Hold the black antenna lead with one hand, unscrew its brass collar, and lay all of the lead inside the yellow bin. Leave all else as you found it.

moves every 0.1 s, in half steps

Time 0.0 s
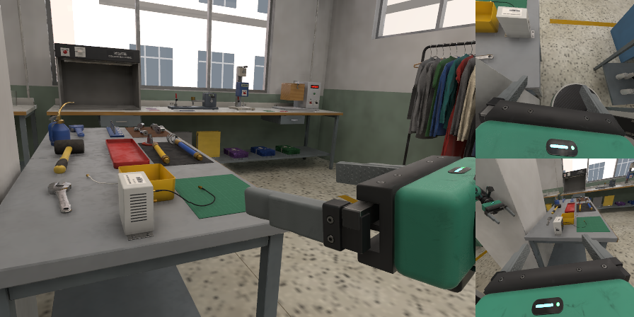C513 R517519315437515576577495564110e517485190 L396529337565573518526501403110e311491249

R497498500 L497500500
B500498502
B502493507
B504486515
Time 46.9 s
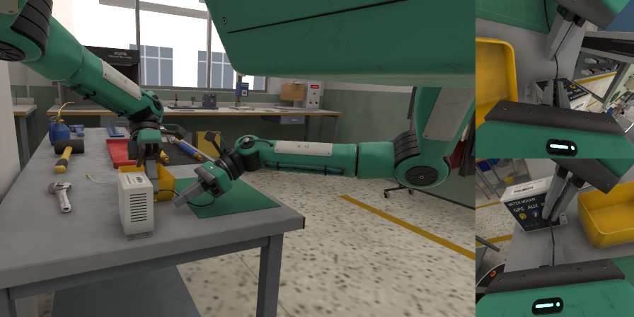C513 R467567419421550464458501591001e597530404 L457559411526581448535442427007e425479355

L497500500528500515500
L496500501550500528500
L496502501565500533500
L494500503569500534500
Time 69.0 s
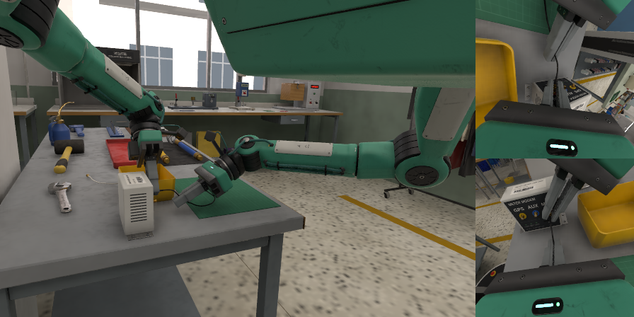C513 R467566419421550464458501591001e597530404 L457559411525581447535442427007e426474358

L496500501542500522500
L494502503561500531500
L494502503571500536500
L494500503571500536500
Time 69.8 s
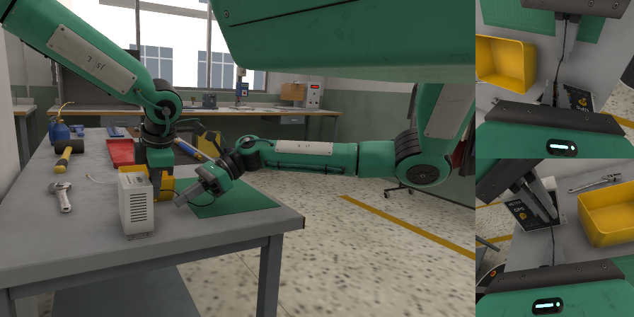C513 R467567419421550464458501591001e596530404 L457559413483593533539538416007e406458345

L499498499525500510500
hold
hold
hold
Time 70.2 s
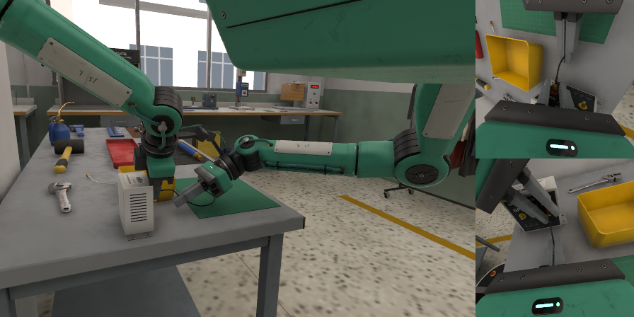C513 R467567419421550463458501591001e597530404 L456559413479588543538548421018e405460344

hold
hold
L500500497475500488500
L499500496450500475500e511476517
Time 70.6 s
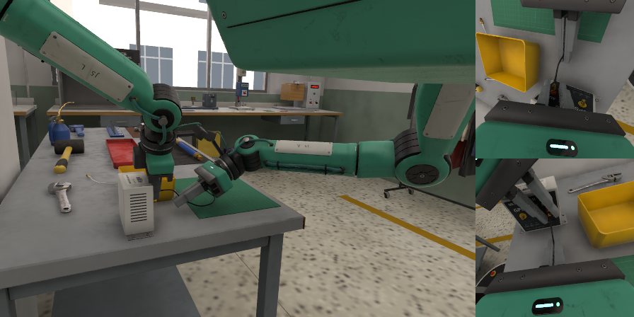C513 R467566419421550464458501591001e597530404 L456560413484593532540536416018e406458344

R501498499 L501498499436498469500e511506512
L503498494429498464500
L505498493427500461500
L506496495428500463500
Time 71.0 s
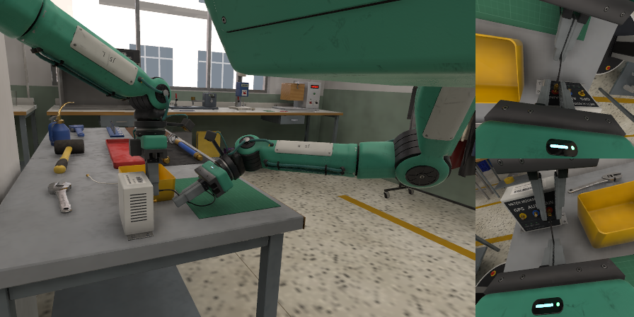C513 R467566419421550464458500591001e597530404 L456560412509598480543479412018e411462349

L506496495432500464500
L506494495442500469482
L503496494464500481500
hold
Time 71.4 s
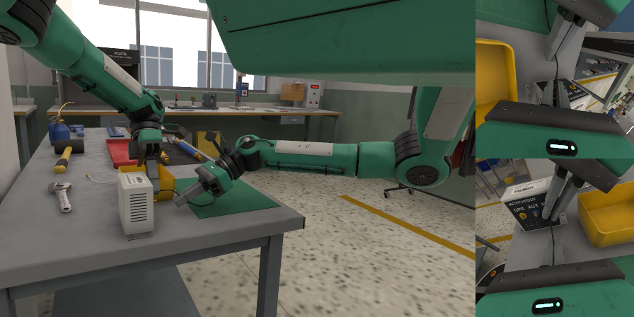C513 R467566419421550464458500591001e597530404 L457559412525581448535442427008e425474357

hold
L497500500506500503500
L497502500526500514500
L496502501551500526500
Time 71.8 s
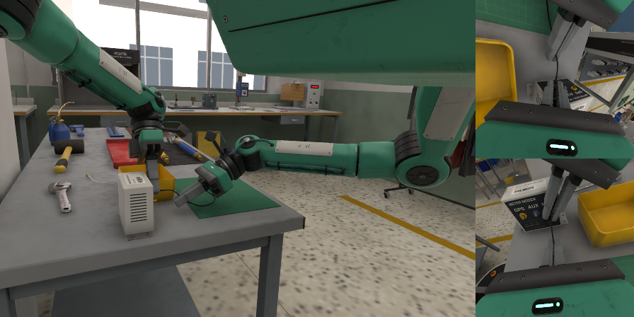C513 R467566419421550463458501591001e597530404 L457559412520589458538454420007e422471356

L494504503566500534500
L494502503571500536500
L494502503572500534500e452454462
L494502503571500533500
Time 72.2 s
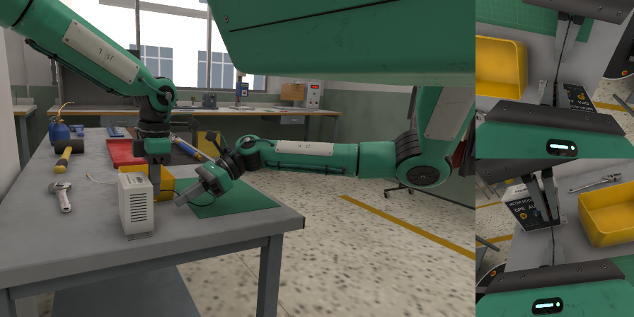C513 R467566419421550464458500591001e597530404 L457559413495600509543510410007e409459347

L496502501567500531500
L499502501560502530500
R500494500 L501500501542500519500
R503488500 L504500502520500507500
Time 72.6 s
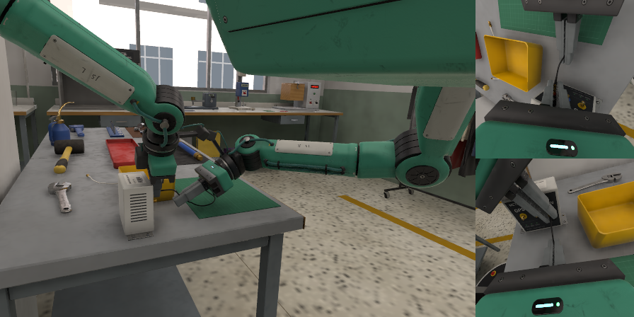C513 R467566419421550464458501591001e597530404 L457559413479588543538548421007e406459344

R506484500 L507500502
R507484502 L508500503
L508500503
R501494499
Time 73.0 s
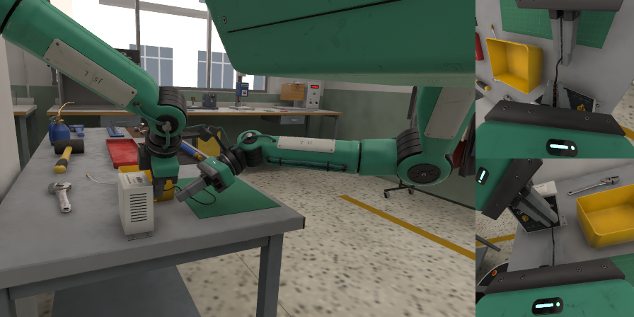C513 R468564420421550464458501591001e598529405 L458559414479588544538548421007e406460345

hold
hold
hold
L500500497
L500500497500500500513
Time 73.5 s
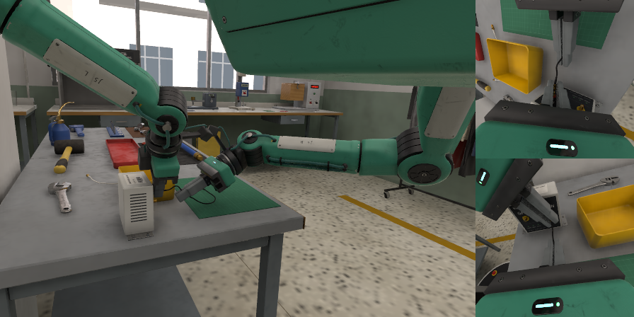C513 R468563419421550464458501591001e598529405 L458559414479587544538548421007e406460345

hold
hold
hold
R500496500 L502490493
